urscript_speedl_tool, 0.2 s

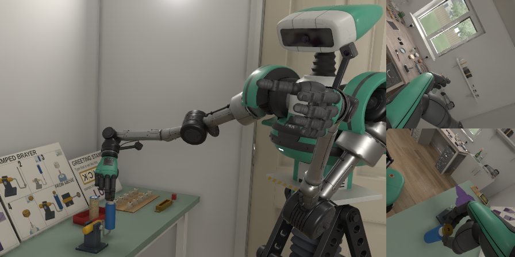R -267 508 1652, -1 100 -1, 6 -1 -100, 19, tips 15 29 124, 24 64 125, 6 62 125, -10 40 66, -21 39 60. L 139 49 737, -91 -15 -38, -36 -14 92, 96, tips 15 12 123, 21 -106 124, 4 -106 125, -13 -107 122, -28 -104 102. Base. Camera 658, 1 15 99, 100 -5 0

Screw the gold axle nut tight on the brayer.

speedl(in_tool([-0.001, 0.003, 0.001, 0.01, -0.01, 0.50]), a=5) # right
rq_move(247) # right
set_thumb([0.002, 0.002, -0.001]) # right
set_index([0.000, 0.000, 0.000]) # right
set_middle([0.000, -0.005, -0.003]) # right
set_ring([0.000, 0.000, -0.007]) # right
set_little([0.002, 0.000, -0.008]) # right
speedl(in_tool([0.000, 0.000, 0.000, 0.00, 0.00, 0.00]), a=5) # left
rq_move(0) # left
set_thumb([0.000, 0.000, 0.000]) # left
set_index([0.000, 0.000, 0.000]) # left
set_middle([0.000, 0.000, 0.000]) # left
set_ring([0.000, 0.000, 0.000]) # left
set_little([0.000, 0.000, 0.000]) # left
set_base([0.000, 0.000, 0.00])
